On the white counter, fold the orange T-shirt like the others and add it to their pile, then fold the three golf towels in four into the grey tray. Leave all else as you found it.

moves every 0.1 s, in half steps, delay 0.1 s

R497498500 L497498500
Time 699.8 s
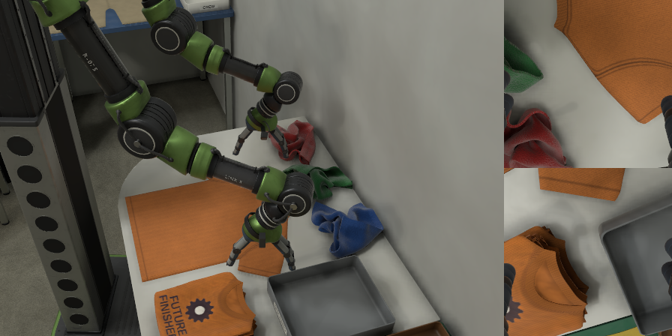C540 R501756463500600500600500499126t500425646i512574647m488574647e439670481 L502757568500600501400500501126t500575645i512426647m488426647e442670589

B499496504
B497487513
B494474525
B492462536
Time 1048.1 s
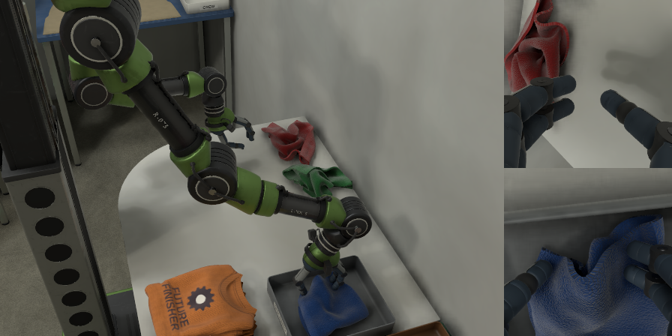C540 R537779462504600501595496529064t500459646i512542647m488539647e474686463 L489766593563576512434562458022t500520646i512481647m488481647e388695561

hold
Rt500497500i500505500m500510500
Rt500496500i500505500m500510500
R501500498
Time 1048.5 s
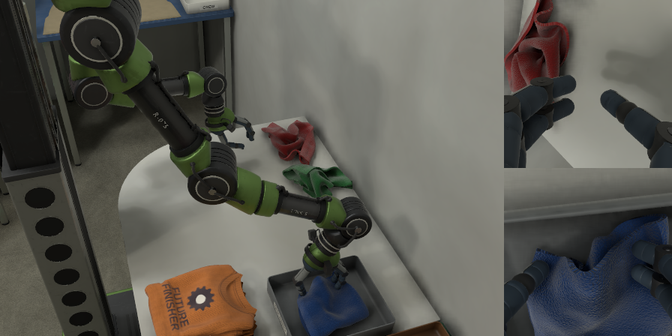C540 R537779462504600501595496530074t500456646i512546647m488547647e474686462 L489766593563577512434562458022t500520646i512481647m488481647e388695561

Rt500495500i500506499m500510499
hold
R501500498t500494500i500507499m500512499
Rt500496500i500506500m500510499
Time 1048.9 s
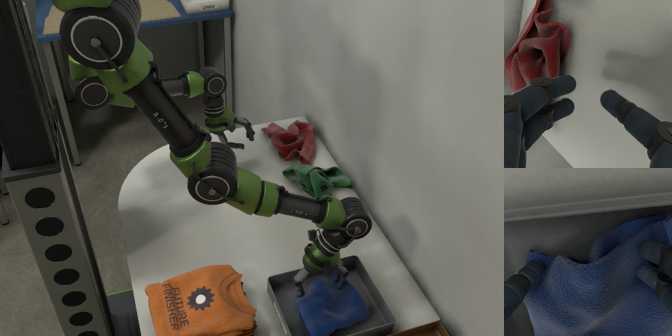C540 R537779462504600501595496530084t500451646i512552646m488552646e474686462 L489766593563576512434562458022t500520646i512481647m488481647e388695561

hold
Rt500497500i500504500m500508499
Rt500497500
R503498500t500496500i500503500m500507499
R501494498t500496500i500503500m500507499
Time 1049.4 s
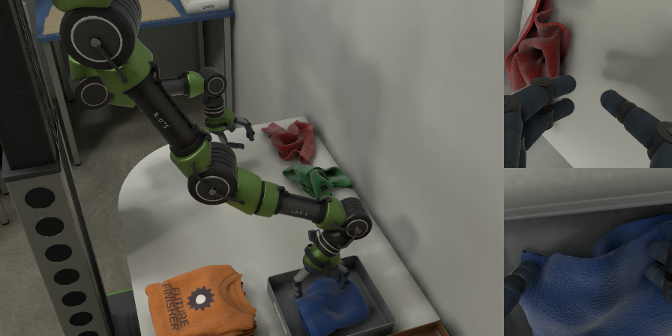C540 R537779461504600501595496529096t500445646i512558646m488559646e474686462 L489766593563577512434562458022t500520646i512481647m488481647e388695561

R500490500i500503500
R500484500501500498500t500497500i500503500m500506500
R500478500502500494500i500500501m500504500
R497468500505500486500i500499500
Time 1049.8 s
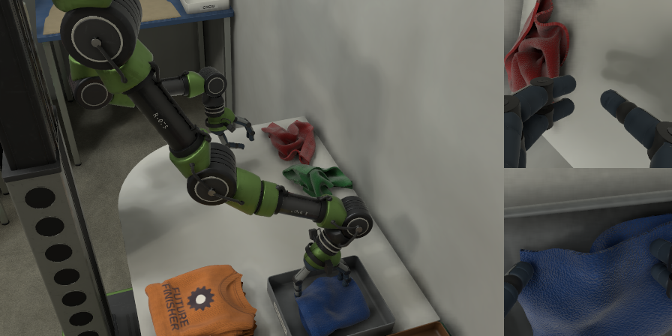C540 R538778461504600501595496530104t500441646i512561646m488565646e473686462 L489766593563577512433562458022t500520646i512481647m488481647e388695561

R494458498506500479500t500505501i500495501m500493502
R494448498508500473500t500514500i500489501m500485502
R494446498509500472500t500499500i500499500m500494501
R494456498507500478500
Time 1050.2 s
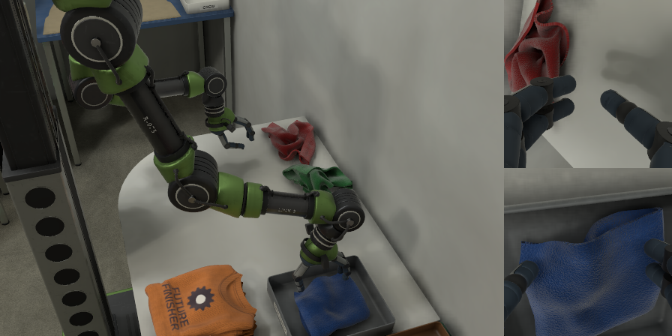C540 R538772461514599504595486529094t500446646i512556647m488559647e464690461 L489766593563577512434562458022t500520646i512481647m488481647e388695561

R496474499t500492499
R497490500502500494500
hold
hold
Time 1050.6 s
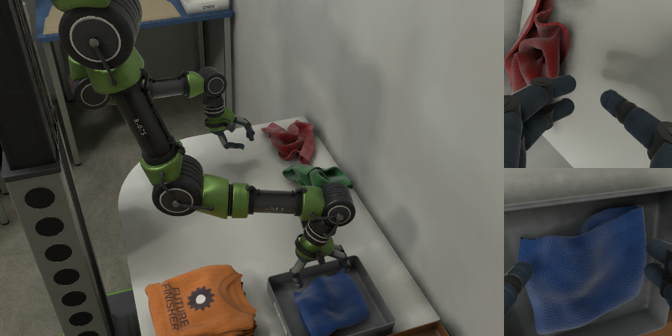C540 R538767461523597507593476529099t500441646i512558647m488558647e456693461 L489766593563576512434562458022t500520646i512481647m488481647e388695561

hold
R497496500m500500499
R498492503500498497500t500501500i500499500m500499500
R497486508501496496500t500505500i500497500m500498500
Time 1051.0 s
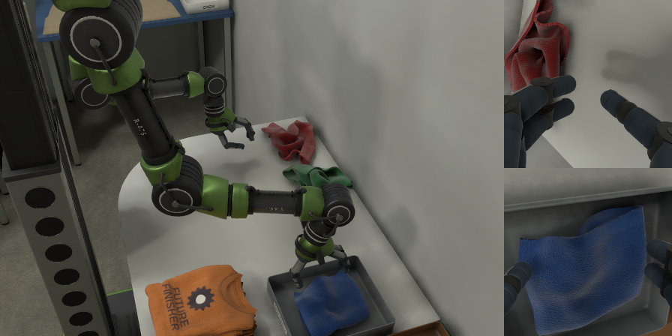C540 R538767461524597507593475529100t500441645i512558647m488558647e455693461 L489766593563577512434562458022t500520646i512481647m488481647e388695561

R495480509500492493500t500503500m500497500
R495472514500490490500t500508501i500494501m500494501
R494468518500490487500t500502500i500497500m500498500
R492464524500488487500t500505500i500496500m500497500
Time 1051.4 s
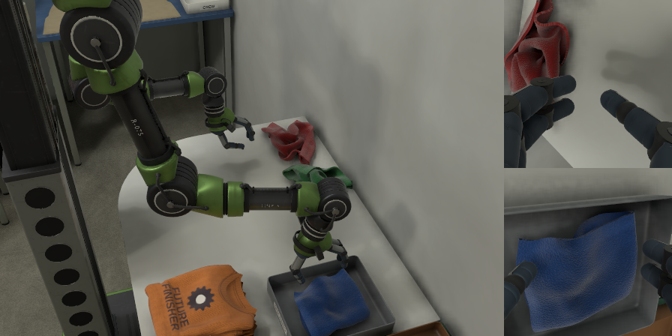C540 R537763463528596509590471533090t500447646i512554647m488554647e453693461 L489766593563577512433562458022t500520646i512481647m488481647e388695561

R492462530499486484500t500512500i500491500m500492500
R492468537501484483500t500501500i500499500m500500499
R493474542502482481500t500509500i500492500m500493500
R491484548505480484500t500497500i500500499m500499500
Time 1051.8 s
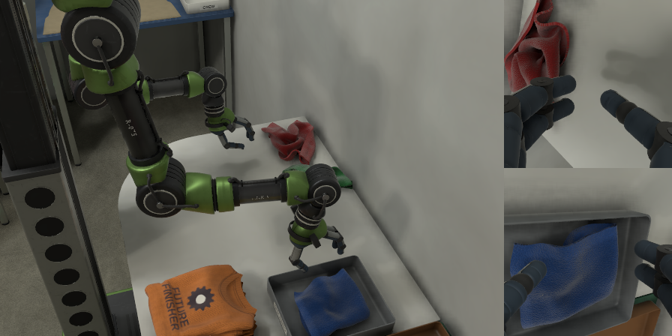C540 R537758468535593511584464540079t500453646i512548647m488550647e447695462 L489766593563577512434562458022t500520646i512481647m488481647e388695561

R490492555508476486500t500500499i500498500m500497500
R490498565511474489500m500498500
R490500575512472491500t500502500i500497500m500496500
R490500585513472493500t500504500m500497500
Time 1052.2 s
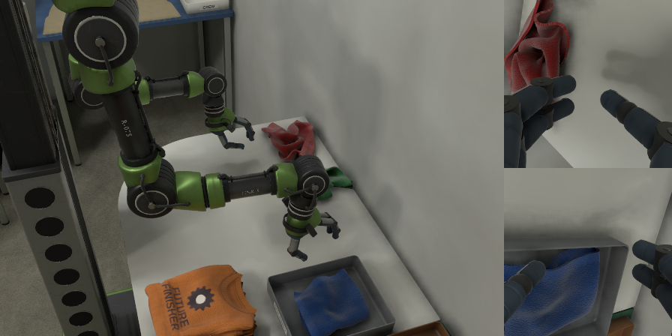C540 R536756478540589520575455548076t500454645i512546647m488547647e441695462 L489766593563577512434562458022t500520646i512481647m488481647e388695561

R491500594513472493500t500513499i500490499m500492499
R490502601516472492500t500502500i500498500m500499500
R491502607515472491500t500512498i500490499m500490499
R492502612515472491500t500499500i500498500m500497500
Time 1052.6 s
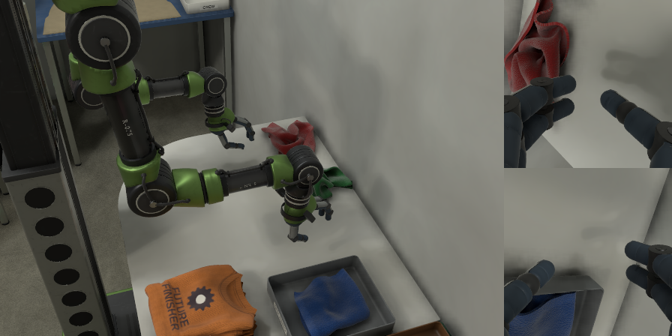C540 R535757494540586533565448556063t500461645i512540646m488542646e440695463 L489766593563577512434562458022t500520646i512481647m488481647e388695561

R492502615515470491500t500501500i500497500m500497500
R493502618515470494500t500498501m500498500
R494504616515470494500t500502501i500497501m500496501
R495504615513472493500t500504500i500497500m500497500
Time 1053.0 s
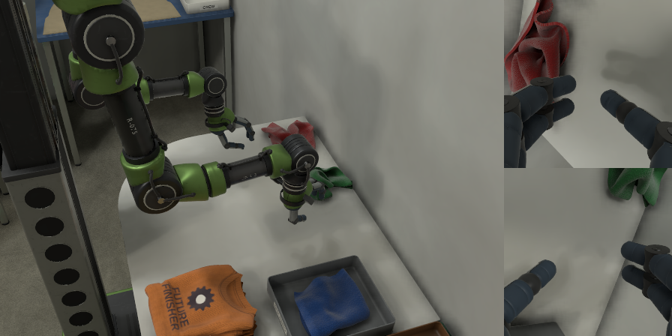C540 R534757514537581546552441562057t500463645i512536646m488537646e442695465 L489766593563577512434562458022t500520646i512481647m488481647e388695561

R496504610515472491500t500513498i500490499m500491499
R497504606515472491500t500502500i500498500m500498500
R496504600516472492500t500510498i500491499m500491499
R498504592515472491500t500499501i500498500m500498500
